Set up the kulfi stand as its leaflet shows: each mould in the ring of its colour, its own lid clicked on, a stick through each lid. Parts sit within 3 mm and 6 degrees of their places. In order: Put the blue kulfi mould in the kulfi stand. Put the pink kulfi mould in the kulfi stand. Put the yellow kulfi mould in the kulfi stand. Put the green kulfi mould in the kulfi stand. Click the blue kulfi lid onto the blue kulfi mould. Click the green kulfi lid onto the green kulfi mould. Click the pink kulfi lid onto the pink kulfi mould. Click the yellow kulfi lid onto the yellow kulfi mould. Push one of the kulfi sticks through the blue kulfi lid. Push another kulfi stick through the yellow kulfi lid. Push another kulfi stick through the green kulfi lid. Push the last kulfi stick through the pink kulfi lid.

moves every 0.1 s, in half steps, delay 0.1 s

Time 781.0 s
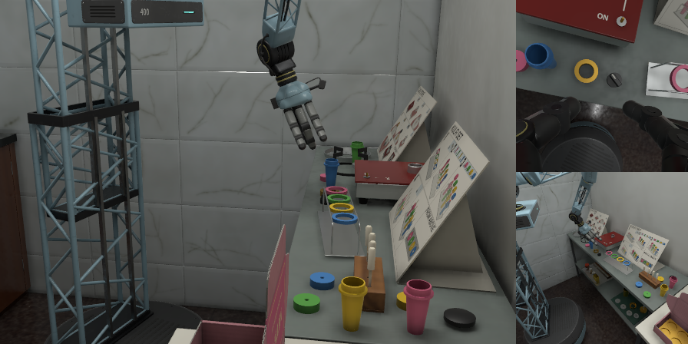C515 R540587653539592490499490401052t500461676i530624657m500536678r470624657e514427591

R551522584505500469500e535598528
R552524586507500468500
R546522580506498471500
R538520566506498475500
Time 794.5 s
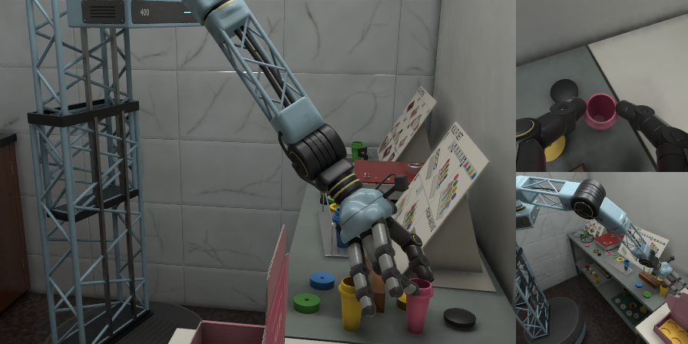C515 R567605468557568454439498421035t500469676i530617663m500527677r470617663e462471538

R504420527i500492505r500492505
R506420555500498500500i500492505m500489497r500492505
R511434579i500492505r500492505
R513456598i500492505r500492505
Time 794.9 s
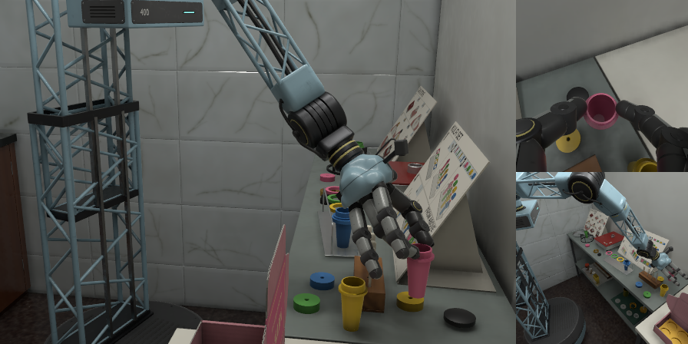C515 R568590476558567454439498420035t500469676i530607670m500527678r470607669e462456538

R515474608503498501500i500492505r500492505
R513486613i500493504r500492504
R513490611500498500500
R513492613
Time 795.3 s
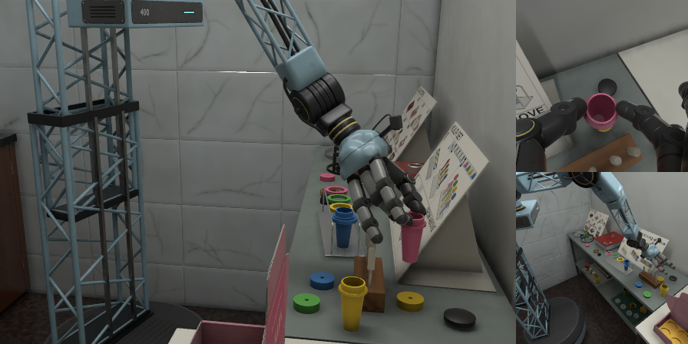C515 R570585498558568455440498420035t500469676i530598675m500527678r470598675e466443541

R512494614501498502500r500498501
R510494615
R506492612500498500500
R503494614
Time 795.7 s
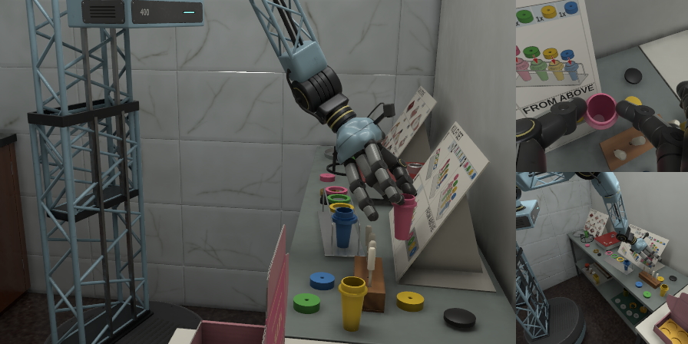C515 R572583521558568455441498419035t500469676i530597676m500527678r470595676e473437546

R495492611500498500500
R490492611
R483492610500498500500
R480494611
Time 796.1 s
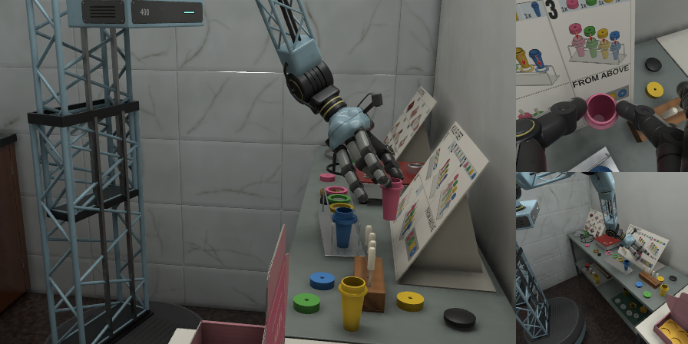C515 R570581544559568456442497419035t500469676i530597676m500527678r470595676e479433551

R474492609500498500500
R472492608
R472492608501498502500
R471494607
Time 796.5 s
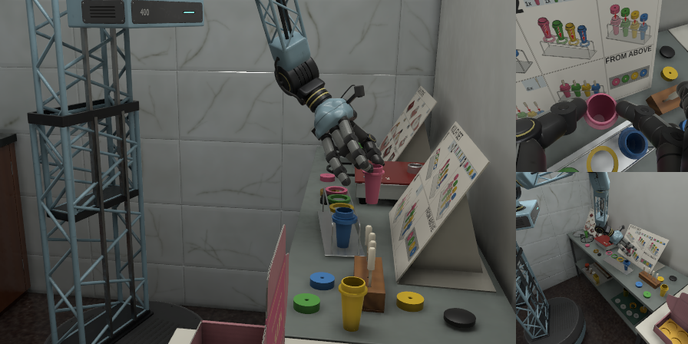C515 R564580566559568457443497418035t500469676i530597676m500527678r470595676e484432555

R471494608502498499500
R472494604
R475494593500498500500
R481496573
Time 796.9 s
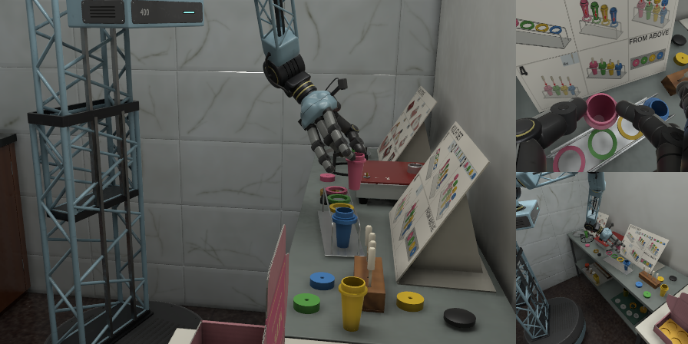C515 R558578588560568458444498417035t500469676i530597676m500527678r470595676e491433561

R487498552
R492498530
hold
R498500501
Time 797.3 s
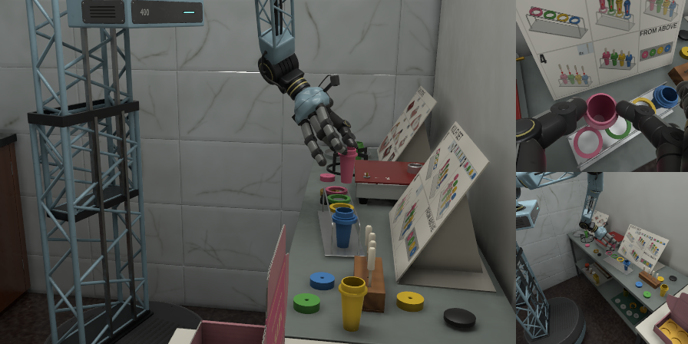C515 R556577598560568458444498417035t500469676i530597676m500527678r470595676e496434565

hold
hold
R490504520
R480512538
R477538546
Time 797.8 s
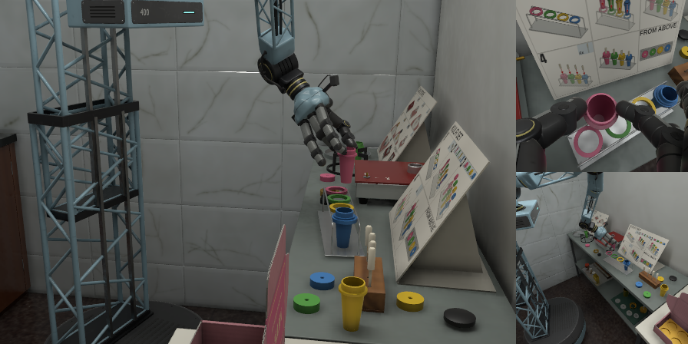C515 R555578599560568458444498417035t500469676i530597676m500527678r470595676e496435565

R481564540
R489584523
R495588509
R498574501
